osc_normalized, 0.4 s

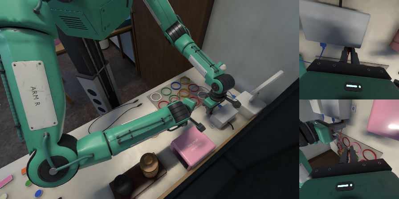R 486 -87 915, 24 66 -71, -23 -67 -71, 7. L 588 -8 839, 1 -1 -100, -60 -80 0, 11. Base. Camera 456 -505 1479, -25 58 -78, 94 34 -5

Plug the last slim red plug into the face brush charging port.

[-0.001, 0.002, 0.001, 0.000, 0.000, 0.000, 1.00, 0.035, -0.028, 0.013, -0.008, -0.008, -0.001, 0.99, 0.000, 0.000, 0.000]
